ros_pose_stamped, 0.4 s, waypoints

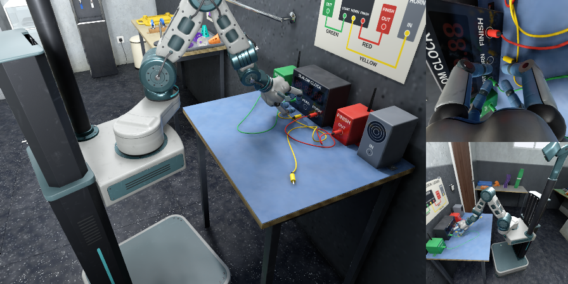R 649 -73 63, 75 -14 -64, -32 78 -54, 34, tips 0 -26 157, 27 0 158, 0 26 158, -27 0 157. Base. Camera -185 -718 614, 47 66 -58, 80 -60 -4
pose: {position: {x: 0.6486, y: -0.0734, z: 0.0632}, orientation: {x: -0.268, y: 0.866, z: -0.198, w: 0.374}}
gripper: {position: 0.0337}
thumb: {thumb_x: 0.0000, thumb_y: -0.0262, thumb_z: 0.1574}
index: {index_x: 0.0266, index_y: 0.0000, index_z: 0.1578}
middle: {middle_x: 0.0000, middle_y: 0.0265, middle_z: 0.1577}
ring: {ring_x: -0.0266, ring_y: 0.0000, ring_z: 0.1572}
base: {forward: 0.0000, left: 0.0000, turn_left: 0.000}

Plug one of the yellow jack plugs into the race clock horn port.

pose: {position: {x: 0.6631, y: -0.0976, z: 0.0374}, orientation: {x: -0.240, y: 0.874, z: -0.209, w: 0.367}}
gripper: {position: 0.0334}
thumb: {thumb_x: 0.0000, thumb_y: -0.0259, thumb_z: 0.1573}
index: {index_x: 0.0266, index_y: 0.0000, index_z: 0.1580}
middle: {middle_x: 0.0000, middle_y: 0.0267, middle_z: 0.1579}
ring: {ring_x: -0.0267, ring_y: 0.0000, ring_z: 0.1572}
